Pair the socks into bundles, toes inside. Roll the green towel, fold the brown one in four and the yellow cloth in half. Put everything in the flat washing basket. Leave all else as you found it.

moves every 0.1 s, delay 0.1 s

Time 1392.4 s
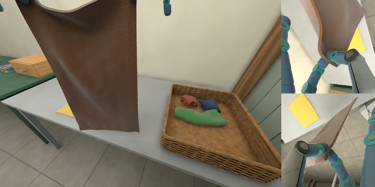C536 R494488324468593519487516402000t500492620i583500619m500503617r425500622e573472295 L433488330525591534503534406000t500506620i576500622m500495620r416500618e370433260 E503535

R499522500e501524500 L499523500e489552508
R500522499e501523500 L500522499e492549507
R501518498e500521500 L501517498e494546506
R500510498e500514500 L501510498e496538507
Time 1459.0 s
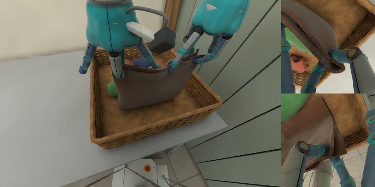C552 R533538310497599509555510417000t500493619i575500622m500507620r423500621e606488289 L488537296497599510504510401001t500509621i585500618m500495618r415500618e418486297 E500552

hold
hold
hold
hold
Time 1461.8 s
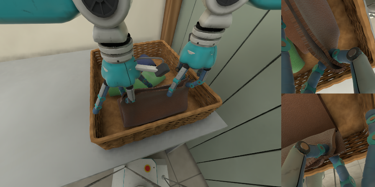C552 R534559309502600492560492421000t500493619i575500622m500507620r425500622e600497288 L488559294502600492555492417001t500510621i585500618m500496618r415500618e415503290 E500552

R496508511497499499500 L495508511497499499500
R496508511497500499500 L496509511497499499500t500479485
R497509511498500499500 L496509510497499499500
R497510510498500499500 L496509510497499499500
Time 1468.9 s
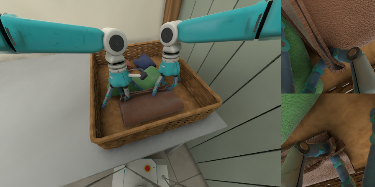C552 R528585328507597477557477421007t500490621i586500616m500510621r413500616e570506290 L482585313507597477557477421007t500512622i588500616m500492620r410500614e422510286 E500552

R499496500502499501500t500491503i509500493m500509502 L500496499t500506501i507500494m500488504
R499496500501499501500r497500497 L501495500502500501500i506500495m500493501
R499495500501499501500t500498500m500503500r497500497 L501494500502501501500i503500497m500497500r495500495
R500494500502499501500i503500497m500501500r497500497 L500494500i503500497
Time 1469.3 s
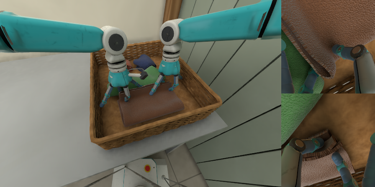C552 R528584328507598479559479422024t500481623i593500612m500518623r407500612e571505290 L483584313506598479557480420023t500518623i594500610m500481624r408500612e421509287 E500552

R500494500t500501500r498500498 L499494500502501500500i502500498r497500497
R499493500502500501500 L500493500502501500500r497500497
R499492500503500501500 L500493501502501500500
R500491501503499501500t500499500r496500496 L499492501502501501500
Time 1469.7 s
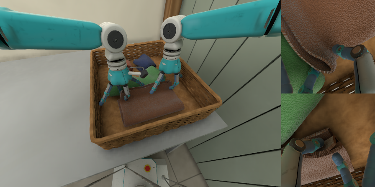C552 R528582329505598483559483421023t500482623i592500612m500519623r408500612e575504291 L482582314505598482555482419023t500518623i596500609m500481623r408500612e420508287 E500552

R500490501t500499500 L500490501503501501500r495500495
R499489501502499501500 L500489501503501500500
R499488500 L500488500502501500500
R500487500502500501500 L500487500502501501500t500501500r497500497
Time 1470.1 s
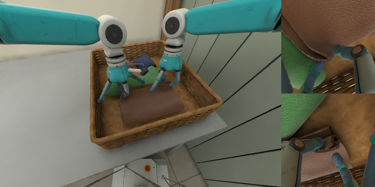C552 R528578329504599485561486422024t500481623i592500612m500519623r408500612e578503291 L482578314504599485554485417023t500518623i596500609m500481623r407500611e419506288 E500552

R500486499504500501500 L500485499503502501500r497500497
R500484499504499501500 L500484499504502501500
R500481498504498501500 L500481498505502501500e495489505
R501479498504499501500m500501500 L500479498505501501500m500499500e495487506
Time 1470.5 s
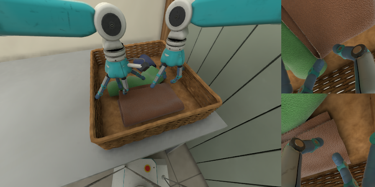C552 R527572329503599490562490422024t500481623i592500612m500519623r408500612e581501292 L482572314503599490552490415024t500519623i596500609m500481623r407500612e417504289 E500552

R501478498505499502500 L501477498504501501500
R500476498505499502500 L501476498504502501500
R501475498504499501500 L501475498504502501500
R501475497504499501500t500499500m500501500 L500475497504502502500t500501500m500499500
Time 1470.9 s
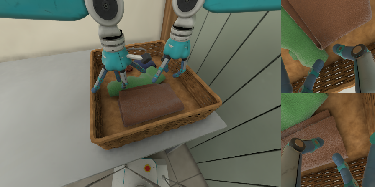C552 R528563329501600497563497422025t500481623i592500612m500519623r408500612e587497292 L482563314501600497551497414025t500519623i596500609m500481623r407500612e414499291 E500552

R502475497505499502500 L500475497505502502500
R504474497505498502500t500498500m500502500 L499474495506501502500t500502500m500498500
R506473496506498502500m500501500 L498473493506501502500m500499500
R507472495506498501500t500498500m500501500 L497472492506502502500m500499500
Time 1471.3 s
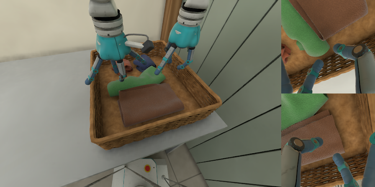C552 R529551328498600506565506424028t500479623i592500612m500521623r408500612e595491292 L482551312498600506548506413028t500521623i596500609m500479623r407500612e412493294 E500552

R509471494506499501500m500501500 L496471491506502502500t500501500m500499500
R509472494505499502500 L496472490505501502500
R506482496503499501500 L498482493
R502493498 L499493497
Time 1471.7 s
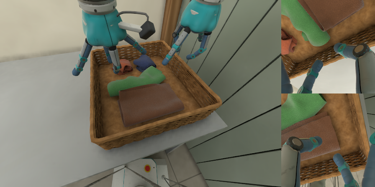C552 R533541326496599513566513426030t500478624i592500612m500521623r408500612e601487291 L480541309496599513546513412030t500522623i596500609m500479623r407500612e411489295 E500552

L499499499500500500500
hold
B499500499
B494500490
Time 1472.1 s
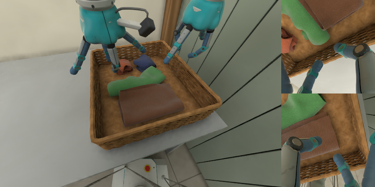C552 R533541326496599513566513426030t500478624i592500612m500522623r408500612e602486291 L480541309495599513546513412030t500522623i596500609m500478623r407500612e410488295 E500552

B484500473
R501498497 L501498497 B473501456
B465500444
R501497496 L501497497 B462498437
